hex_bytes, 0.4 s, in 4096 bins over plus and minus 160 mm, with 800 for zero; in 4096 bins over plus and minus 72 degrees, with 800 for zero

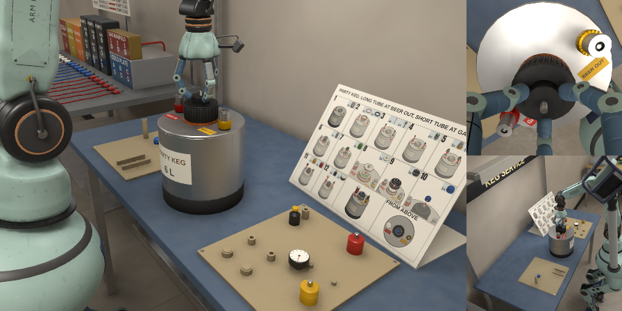R -77 289 940, 0 100 0, -52 0 -86, 38, tips 0 -27 145, 23 13 146, -23 14 146. Base. Camera 556, 0 43 90, 100 -1 0

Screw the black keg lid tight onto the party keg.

80080580580080080FB8780074783D8FE87486872689C85B800800800
